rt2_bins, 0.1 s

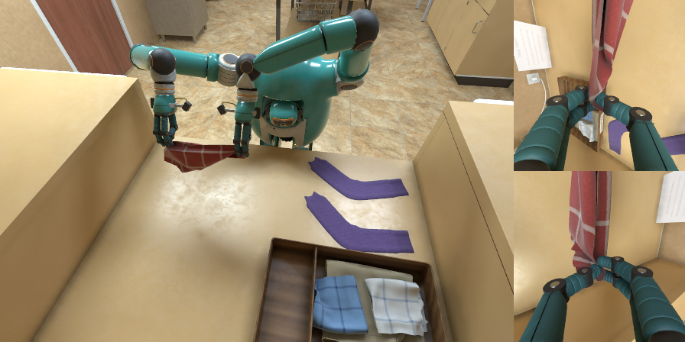R 479 -313 304, 49 1 -87, 87 1 49, 0, tips 0 -4 142, 12 5 145, -12 7 145. L 483 -65 307, 54 0 -84, -84 0 -54, 0, tips 0 2 143, 12 -5 145, -12 -6 145. Base. Camera 1010 120 878, -62 -17 -77, -22 98 -5

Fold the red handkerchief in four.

0 128 127 128 128 128 128 255 128 128 128 128 128 128 128 128 128 128 129 128 128 128 128 255 128 128 128 128 128 128 128 128 128 128 128 128
